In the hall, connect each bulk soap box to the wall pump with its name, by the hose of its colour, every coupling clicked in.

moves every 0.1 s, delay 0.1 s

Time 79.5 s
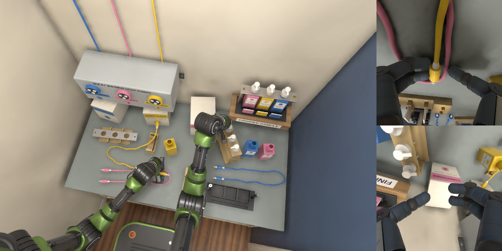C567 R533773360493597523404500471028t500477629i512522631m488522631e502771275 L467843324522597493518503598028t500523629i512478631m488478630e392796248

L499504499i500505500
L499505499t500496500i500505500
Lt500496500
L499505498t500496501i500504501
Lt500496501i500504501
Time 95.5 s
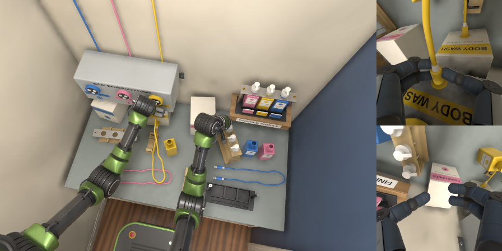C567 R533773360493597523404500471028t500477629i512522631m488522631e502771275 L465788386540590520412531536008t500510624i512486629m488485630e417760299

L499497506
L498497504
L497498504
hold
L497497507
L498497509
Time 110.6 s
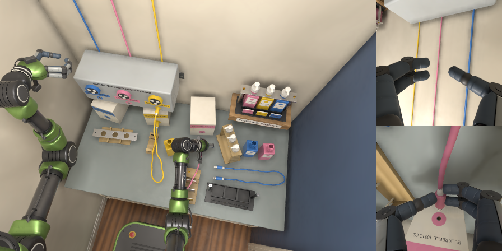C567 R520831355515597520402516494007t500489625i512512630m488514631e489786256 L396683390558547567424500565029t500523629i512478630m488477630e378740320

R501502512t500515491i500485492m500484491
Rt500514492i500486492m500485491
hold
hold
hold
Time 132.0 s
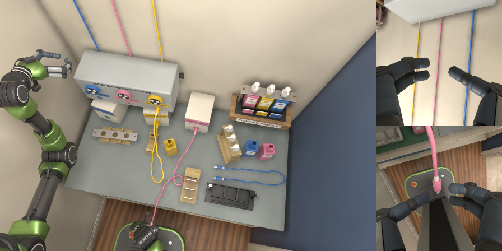C567 R452846257520597512592486463029t500477629i512522631m488522631e514788180 L396683390558547567424500565029t500523629i512478630m488477630e378740320

R503520505508500501500
R504517506
R504514505
R503510504
hold
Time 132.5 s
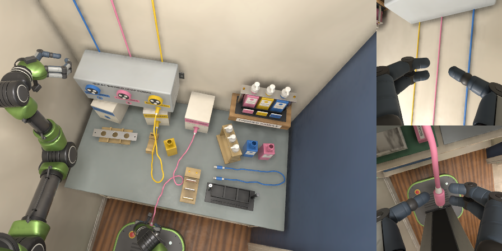C567 R453854259519596521592490462029t500477629i512522631m488522631e517787179 L396683390558547567424500565029t500523629i512478630m488477630e378740320

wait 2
Rt500501500i500498500m500498500
Rt500505500i500495500m500495500
Ri500495500m500495500
Rt500505500i500495500m500495500
Rt500505500i500495500m500495500
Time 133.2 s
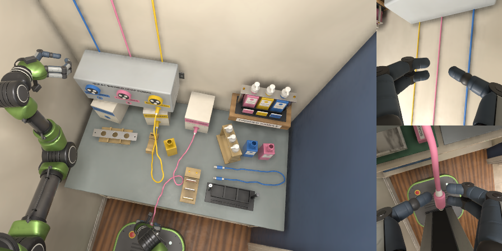C567 R453855260519596521592490462020t500481629i512518631m488518631e516787178 L396683390558547567424500565029t500523629i512478630m488477630e378740320

Rt500505500i500495500m500495500
Rt500505500i500495500m500494500
Rt500499500i500495500m500500499
Ri500495500
Rt500508495i500495497m500493496
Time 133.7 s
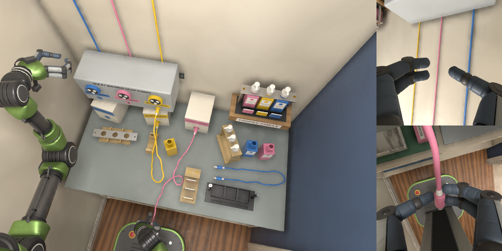C567 R453855260519596521592490462013t500483630i512511631m488515631e516787178 L396683390558547567424500565029t500523629i512478630m488477630e378740320

Rt500519487i500489493m500485492
Rt500526479i500483487m500478487
Rt500525479i500481487m500478487
hold
Rt500523482
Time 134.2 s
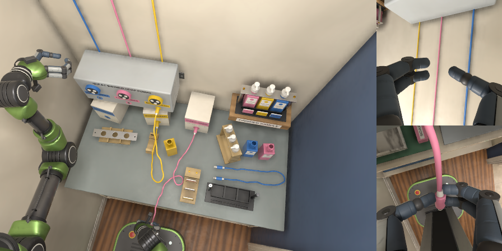C567 R453855260519596521592490462008t500488626i512511630m488514630e516787178 L396683390558547567424500565029t500523629i512478630m488477630e378740320

hold
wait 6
R500499499
R500495499
R500490499
R500482499
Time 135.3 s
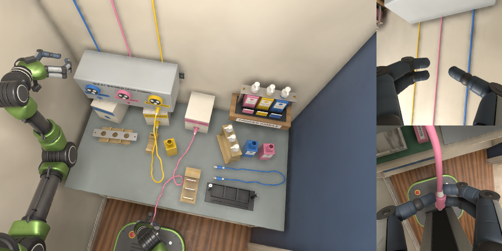C567 R453854260519596521592490462008t500488626i512511630m488514630e516787178 L396683390558547567424500565029t500523629i512478630m488477630e378740320

R500476499
R500473499
R500473499
R500480499
hold
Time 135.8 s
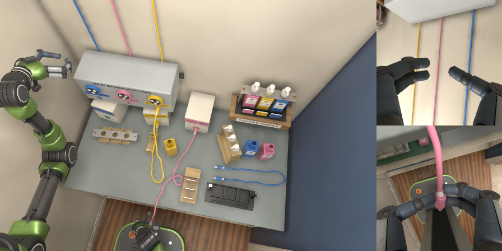C567 R453844260519596521592490462008t500488626i512511630m488514630e517786178 L396683390558547567424500565029t500523629i512478630m488477630e378740320

hold
hold
R496494500499498499500
R491488502498495497500
R487483504497488495500
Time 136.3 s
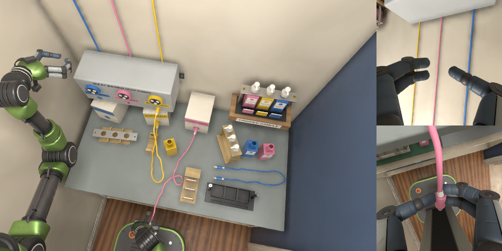C567 R453842260519596520592489464008t500488626i512511630m488514630e517787178 L396683390558547567424500565029t500523629i512478630m488477630e378740320

R485482506496482493500
R485482507495477493500
R485481509496474493500
R485482511498473493500
R485482513500472493500
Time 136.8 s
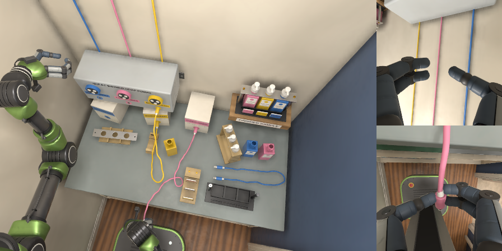C567 R446834263522595521597478494008t500488626i512511630m488514630e509792186 L396683390558547567424500565029t500523629i512478630m488477630e378740320

R485483515502472494500
R485484517503472495500
R484485518504472495500
R484485520505472495500
R484484521506472496500
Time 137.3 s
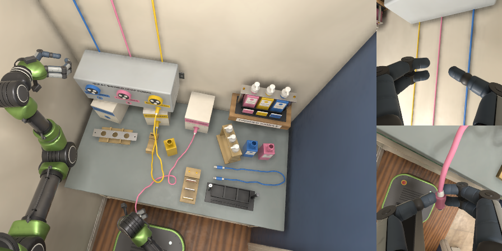C567 R440827271519592534589469533008t500488626i512511630m488514630e500796196 L396683390558547567424500565029t500523629i512478630m488477630e378740320

R484485523507473496500
R484485524508473496500
R483486526509473496500
R483485528510473496500
R484485529510473496500
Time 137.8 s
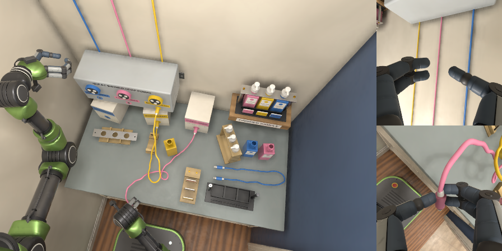C567 R432820283507587550566459562008t500488626i512511631m488514630e492797204 L396683390558547567424500565029t500523629i512478630m488477630e378740320

R485485531511474496500
R485485533512474496500
R486485535512474496500
R487485537513474495500
R489484539513475494500
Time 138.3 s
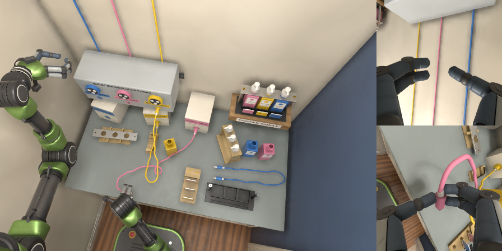C567 R424813300488576564532442575007t500488626i512511631m488514630e483798215 L396683390558547567424500565029t500523629i512478630m488477630e378740320

R491484541514475493500
R493484543513476492500
R495484546513476491500
R497483548513476490500
R499483550512476489500
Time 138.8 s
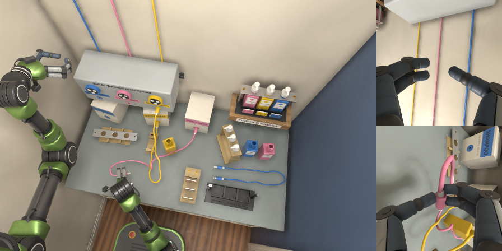C567 R421807318473566570500428569007t500488626i512511631m488514631e478797224 L396683390558547567424500565029t500523629i512478630m488477630e378740320

R501483551511476488500
R502483553510476488500
R503482554509476487500
R503481554507476486500
R503480554505476485500t500520485i500480485m500477485
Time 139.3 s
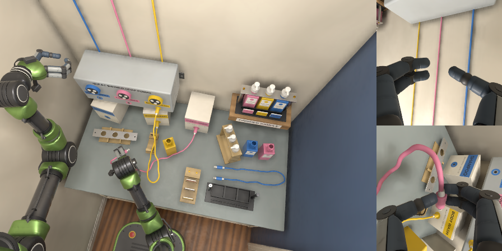C567 R421800342459562567463422550007t500490624i512512632m488515632e471792241 L396683390558547567424500565029t500523629i512478630m488477630e378740320

R503479553504476485500
R502478553502476485500
R502478551501476485500
R501480549500476485500
R503483546500477485500
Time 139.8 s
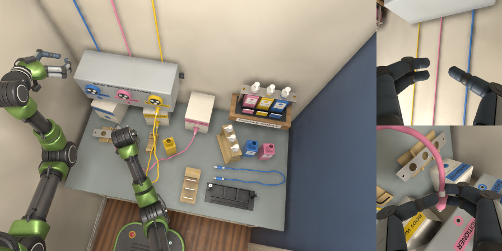C567 R422791365452570552431433528006t500491623i512512632m488516632e465778265 L396683390558547567424500565029t500523629i512478630m488477630e378740320

R504487540500481487500
R505491532500485489500
R505495525500491493500
R505497519
R503498512501499499500
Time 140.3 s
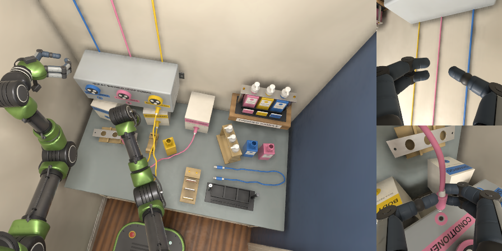C567 R424787381453579540416446509006t500491623i512512632m488516632e462761282 L396683390558547567424500565029t500523629i512478630m488477630e378740320

hold
R501499500
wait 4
R501499498
hold
hold
R503498502500497501500
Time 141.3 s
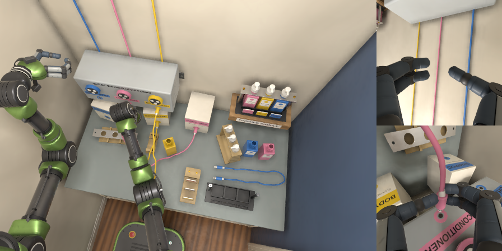C567 R424787384454579540416446509006t500491623i512512632m488516632e462758284 L396683390558547567424500565029t500523629i512478630m488477630e378740321

R504498506499495501500
R506498510499493501500
R505497511499494501500
R505498510
R503498509500498500500
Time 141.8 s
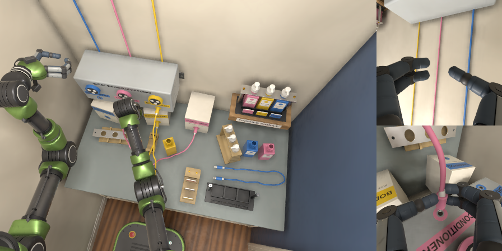C567 R426787387450579536416445503006t500491623i512512632m488516632e463755287 L396683390558547567424500565029t500523629i512478630m488477630e378740320

R503499508
R503498508
R503498508
R503499508
R503499509
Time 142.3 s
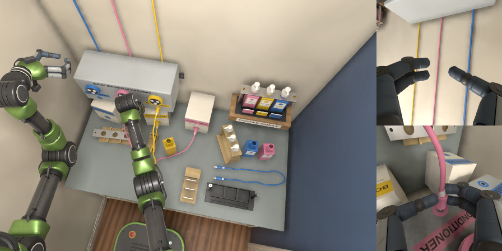C567 R426787391450579534416446502006t500491623i512513632m488516632e463750290 L396683390558547567424500565029t500523629i512478630m488477630e378740321

R504499510t500518488m500476484
R504499510
R504498511
R504498511
hold
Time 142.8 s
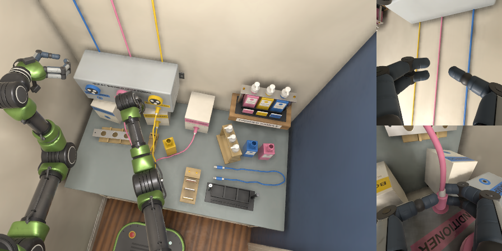C567 R427787394450579535416446502006t500491623i512513632m488516632e463744293 L396683389558547567424500565029t500523629i512478630m488477630e378740320

hold
hold
hold
hold
hold
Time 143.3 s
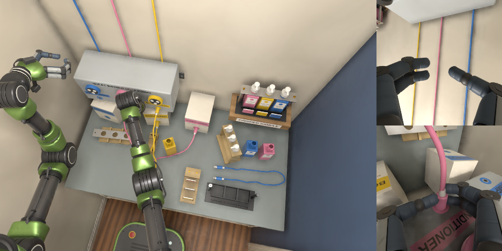C567 R427787394450579535416446502006t500491623i512513632m488516632e463744293 L396683389558547567424500565029t500523629i512478630m488477630e378740320

R503498504
R503498501
R502498499
R502498497
R502498496
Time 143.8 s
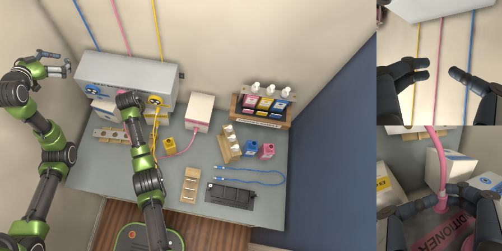C567 R427787394450579535416446502006t500491623i512513632m488516632e463746292 L396683390558547567424500565029t500523629i512478630m488477630e378740321

hold
hold
hold
R502498497
Ri500479485
Rt500512494i500485489m500482488
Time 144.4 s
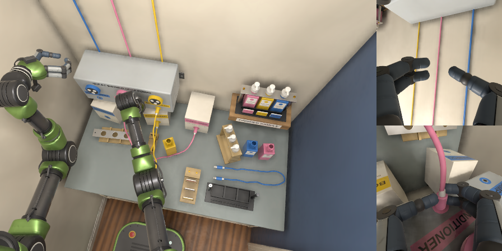C567 R427787394450579535416446502006t500491623i512513632m488516632e463747292 L396683390558547567424500565029t500523629i512478630m488477630e378740321

Rt500498502i500498495m500495495
Rt500487506i500508498m500505498
Rt500485506i500509498m500506498
Rt500485506i500509499m500506498
Rt500494502i500505500
Rt500499500i500501500m500501500
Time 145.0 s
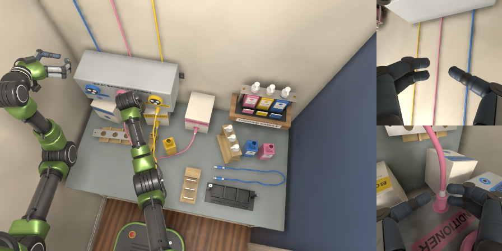C567 R427787393450579535416446502027t500477629i512521630m488521630e464747292 L396683390558547567424500565029t500523629i512478630m488477630e378740320

Rt500502499
hold
R501497497t500501500
R504494494
R506490490
R510485485
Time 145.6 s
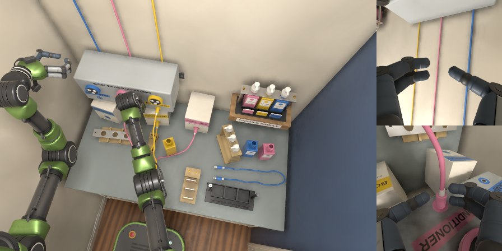C567 R427786393450579535416446502029t500477629i512522630m488522630e464747291 L396683390558547567424500565029t500523629i512478630m488477630e378740320

R512481481
R518480480500497496500
R525481480500493492500
R538485481500492489500
R550489482500493488500
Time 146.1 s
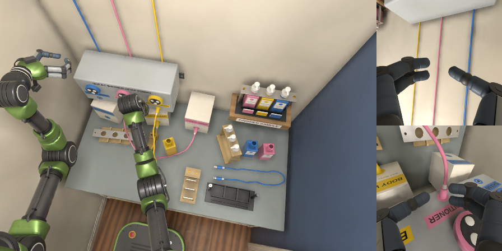C567 R435778385453582533413451498029t500477629i512522630m488522630e466754288 L396683390558547567424500565029t500523629i512478630m488477630e378740321

R558493484500494488500
R561495485500494488500
R561496485499493488500
R561496486499492488500
R561496486499492488500
